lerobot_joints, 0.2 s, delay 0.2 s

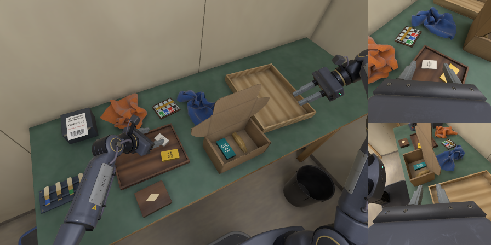R joints 12 31 -45 61 51 107 60, 481 -410 212, 23 73 -64, 95 -30 0, 34. L joints 39 60 67 77 142 -49 -49, 631 118 86, 32 -69 -66, -91 -41 -1, 70. Torso joints 424. Base. Camera 205 203 778, 51 -26 -82, -43 -90 1
{"right_j1.pos": 12.5, "right_j2.pos": 31.2, "right_j3.pos": -44.8, "right_j4.pos": 61.5, "right_j5.pos": 51.1, "right_j6.pos": 106.8, "right_j7.pos": 59.8, "right_grip.pos": 31, "left_j1.pos": 38.6, "left_j2.pos": 60.4, "left_j3.pos": 67.0, "left_j4.pos": 77.0, "left_j5.pos": 141.7, "left_j6.pos": -49.2, "left_j7.pos": -48.9, "left_grip.pos": 64, "t1.pos": 423.9, "forward.pos": 0.0, "left.pos": 0.0, "turn_left.pos": 0.0}

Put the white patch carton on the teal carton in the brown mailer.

{"right_j1.pos": 12.5, "right_j2.pos": 31.2, "right_j3.pos": -44.8, "right_j4.pos": 61.5, "right_j5.pos": 51.1, "right_j6.pos": 106.8, "right_j7.pos": 59.9, "right_grip.pos": 31, "left_j1.pos": 35.0, "left_j2.pos": 64.7, "left_j3.pos": 63.7, "left_j4.pos": 75.8, "left_j5.pos": 138.9, "left_j6.pos": -45.5, "left_j7.pos": -47.8, "left_grip.pos": 62, "t1.pos": 423.9, "forward.pos": 0.1, "left.pos": -0.1, "turn_left.pos": 0.0}
